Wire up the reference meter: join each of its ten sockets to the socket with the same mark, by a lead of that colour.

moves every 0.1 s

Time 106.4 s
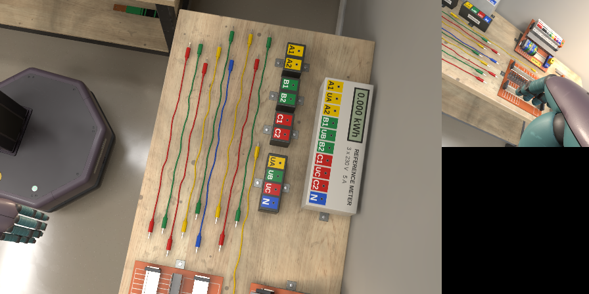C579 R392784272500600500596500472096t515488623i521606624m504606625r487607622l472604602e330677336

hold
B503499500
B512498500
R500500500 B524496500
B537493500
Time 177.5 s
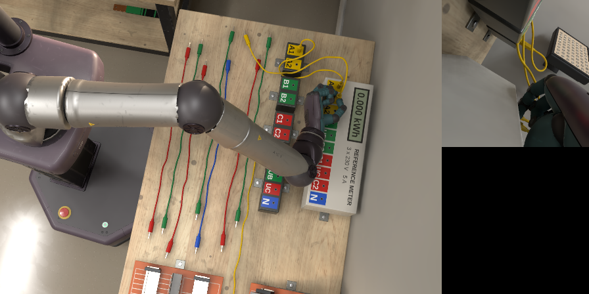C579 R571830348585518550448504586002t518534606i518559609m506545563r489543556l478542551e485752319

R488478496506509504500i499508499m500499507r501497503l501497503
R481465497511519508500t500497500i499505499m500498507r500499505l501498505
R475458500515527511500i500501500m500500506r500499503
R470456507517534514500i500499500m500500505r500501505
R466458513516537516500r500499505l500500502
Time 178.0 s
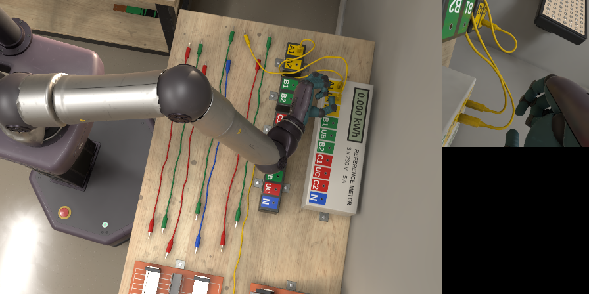C579 R563816347594523524479482596010t518529606i518565608m506543573r490541562l478539556e481732319

R461463520514539517500r500499505
R457469526511539519500l500500502
R455477532509537520500
R454484536508534521500l501500502
R454492539509531522500
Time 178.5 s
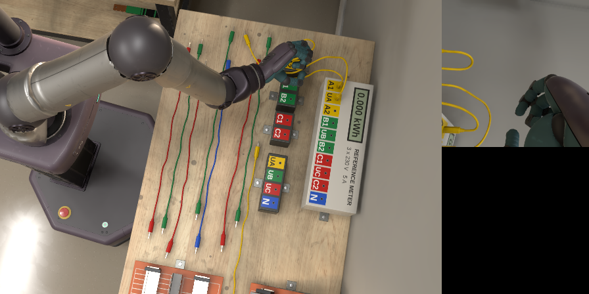C579 R549806356588544484531470590010t518529606i518565608m507543574r490540566l478539558e466706330

R454498542510529523500
R454507546512528525500
R454516549514527526500
R455527551517526528500
R457537550519526529500
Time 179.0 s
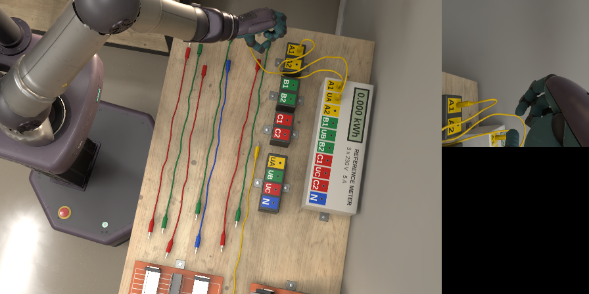C579 R528812377553578466575475561010t518529606i518565608m507543574r490540566l479539559e454698346

R462548546518524529500
R467557540516521527500
R475564531512517523500
R481566522509514519500
R489559513505510513500
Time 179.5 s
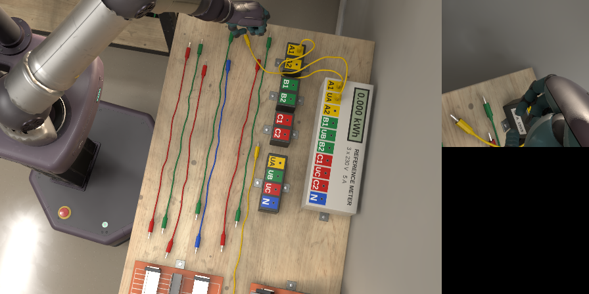C579 R515837392515595474594495535010t518529606i518565608m507543574r490540566l479539559e460708357

R493547507502506509500
R496529502
hold
hold
hold
hold
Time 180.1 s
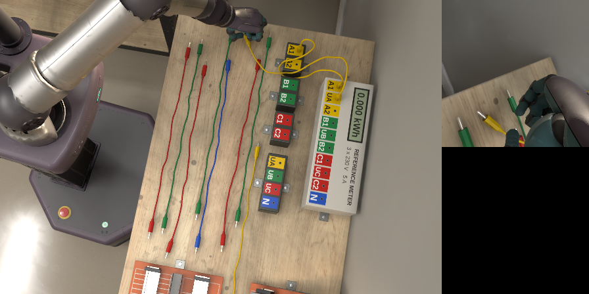C579 R514847393508596474595500532010t518529606i518565608m507543574r490540566l479539559e465717360

R500503499507500502500
R501508498515499505500
R502517497525498509500e533517445
R502524496532497513500e547535414
R502526497531497512500
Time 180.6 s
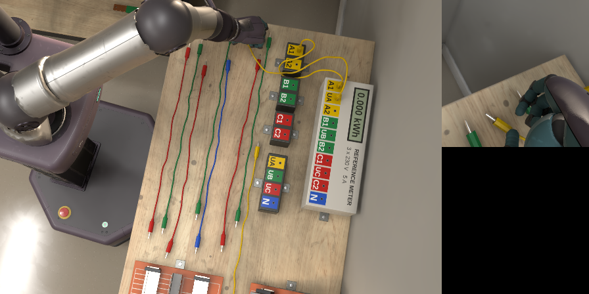C579 R514854394499600501594501534010t518529606i518565608m507543574r490540566l479539559e473722347

R502524498525498510500t500501500i500499500
R501517500516499505500t500505500i501495500
R500510500509500502500
Ri501495500
R499500500502500500500i500495500
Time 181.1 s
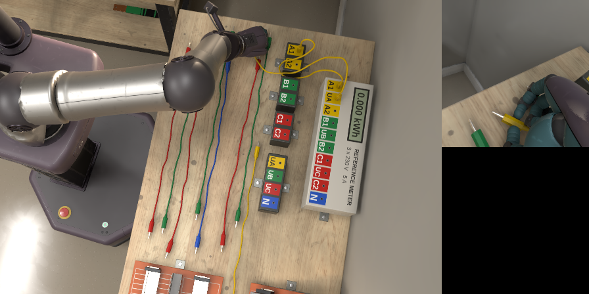C579 R515859394493598520594500535003t518534606i519560608m507543574r490540566l479539559e482736324

Ri500495500
Rt500497500i500497500
Rt501509495i502491494m500500499r500500498l500500499
Rt502520488i504483487m500500497r500500497l500500497
R499499499t503526483i505478482
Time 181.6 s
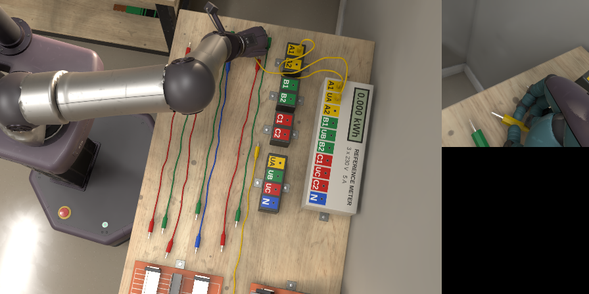C579 R515859395493598520594500535000t518535605i519556607m507544572r490540564l479539557e482736324

Rm500500497r500500497l501501497
R499493499t503526483i505476482m500500497r500500497l501501498
R499484499m500500497l501501498
R499475499t503525482m500500497r500500497l500500498
R499470499i506476479m500500497l500500498
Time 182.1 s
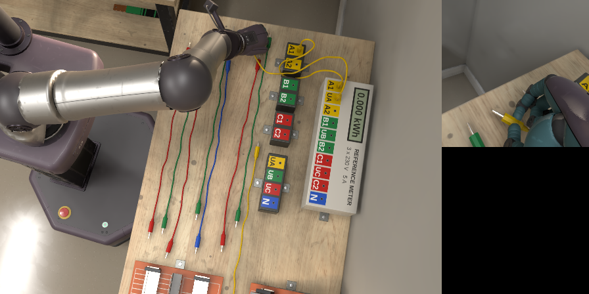C579 R515854394493598520594500535000t518537606i519556608m507544567r490540560l479540554e481733324

R499475500
R499484500m500500497r500501497l500501498
hold
hold
Rm500501498r500501499l500501499
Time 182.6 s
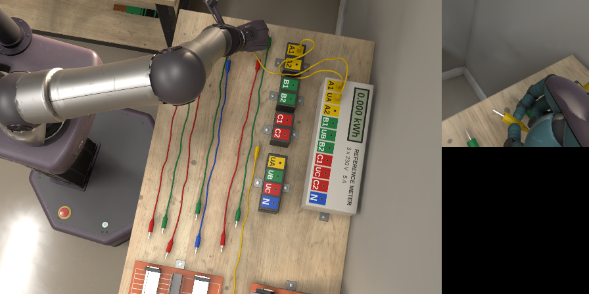C579 R515849395492598520594500535000t518537606i519556608m507544564r490541557l478541552e478726325

hold
hold
R499499499r499501499
hold
hold
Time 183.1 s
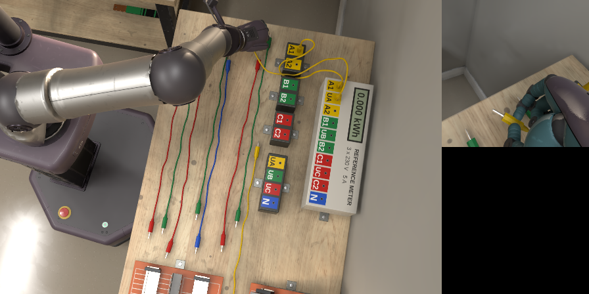C579 R515849395493598520594500535000t518537606i519556608m507545563r490542556l478542551e478726325

hold
hold
hold
R500489495498497496500
R501479489496493492500
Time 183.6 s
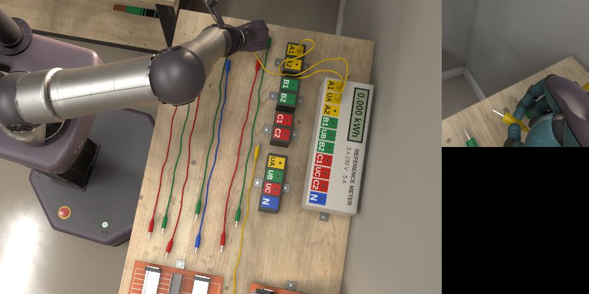C579 R515848394494598519593499537000t518537606i519556608m507545563r490542556l478542551e478726325

R504469475493485483500
R506465462490479476500
R509465447488474469500
R512466439488472465500e484493429
R513470432489473463500e481505415
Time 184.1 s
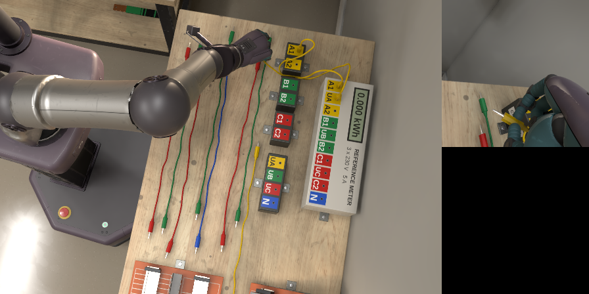C579 R520835375527596507572476565000t518537606i519556608m507545563r490542556l478542551e473718309

R513473429492475462500e476517406
R513477428495478462500
R513480428497481462500
R513483429498482462500
R514486428496483461500
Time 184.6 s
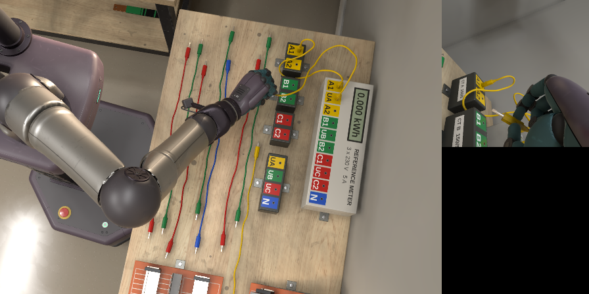C579 R527825347570570513530454584000t518537606i519556608m507545563r490542556l478542551e460726273

R513490429492481460500
R512493432487479460500
R510496437481477462500
R509498443476476465500
R509501448473476469500
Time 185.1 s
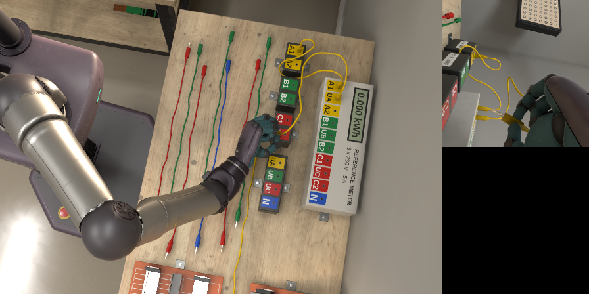C579 R532821322591534525486468594000t518537606i519556608m507545563r490542556l478542551e451734260

R509504454473477473500
R507508463477481480500
R505511474483486487500
R502509485490492493500
hold
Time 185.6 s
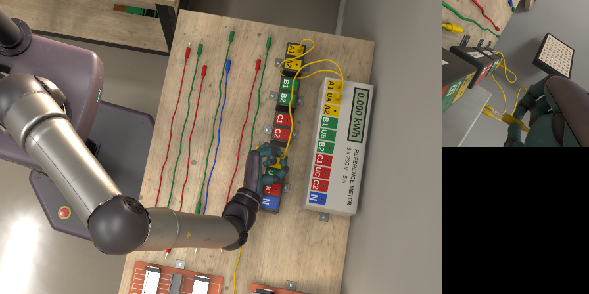C579 R535823308589519541457505590000t518537606i519556608m507545563r490542556l478542551e454734263

hold
hold
hold
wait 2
R500499501
hold
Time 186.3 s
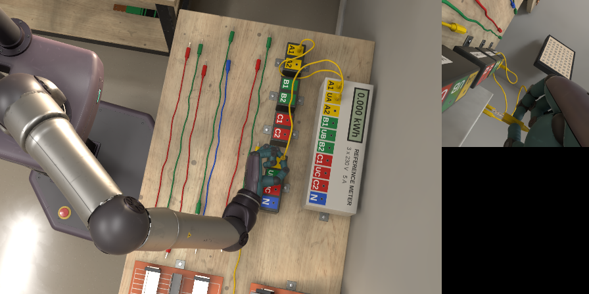C579 R535824308589519541457506590000t518537606i519556608m507545563r490542556l478542551e454735263

hold
R499499501
hold
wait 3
R499503500
R499508501
